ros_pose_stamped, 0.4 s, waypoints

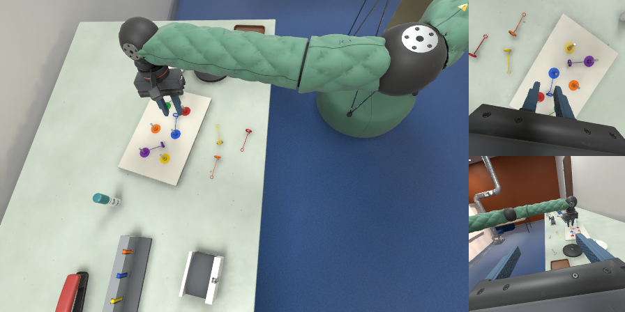R 526 -329 301, 60 80 -7, 80 -60 1, 110. L 1015 8 100, 13 23 -96, 87 -50 0, 28. Camera 978 431 692, -7 -34 -94, -86 50 -12
right_pose: {position: {x: 0.5256, y: -0.3295, z: 0.3009}, orientation: {x: -0.654, y: -0.331, z: -0.611, w: 0.300}}
right_gripper: {position: 0.1100}
left_pose: {position: {x: 1.0151, y: 0.0084, z: 0.0998}, orientation: {x: -0.858, y: -0.497, z: -0.115, w: 0.066}}
left_gripper: {position: 0.0281}

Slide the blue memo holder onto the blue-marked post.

right_pose: {position: {x: 0.5256, y: -0.3292, z: 0.3010}, orientation: {x: -0.654, y: -0.331, z: -0.611, w: 0.299}}
left_pose: {position: {x: 0.9645, y: 0.0219, z: 0.1326}, orientation: {x: -0.859, y: -0.496, z: -0.111, w: 0.064}}
left_gripper: {position: 0.0737}
